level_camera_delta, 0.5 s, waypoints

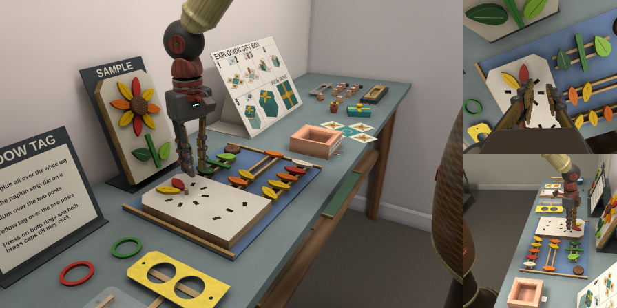R -96 381 743, 1 100 0, 80 -1 61, 26. Camera 465, -1 43 90, 100 3 0

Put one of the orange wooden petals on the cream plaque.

R697507535499468500506
